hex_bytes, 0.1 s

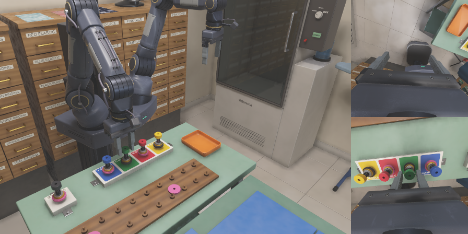R -160 546 721, 0 100 0, -76 0 -65, 37. L 161 364 1141, 0 100 0, -54 0 -84, 110. Base. Camera 624, 1 50 86, 100 -1 0

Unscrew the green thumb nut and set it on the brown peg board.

800800800800800800FFF800800800800800800000800800800
